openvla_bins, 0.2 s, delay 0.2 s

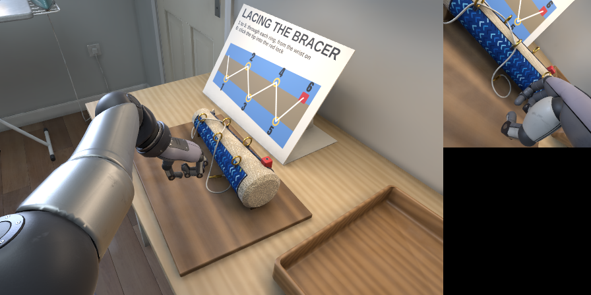R -70 60 609, -1 78 63, 95 -19 24, 6, tips 15 26 91, 15 53 92, 5 37 62, -9 34 55. Base. Camera 509, 1 -77 -63

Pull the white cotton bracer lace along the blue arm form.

134 136 137 119 112 108 7 128 128 128 128 128 128 128 128 128 128 128 128 128 128 128
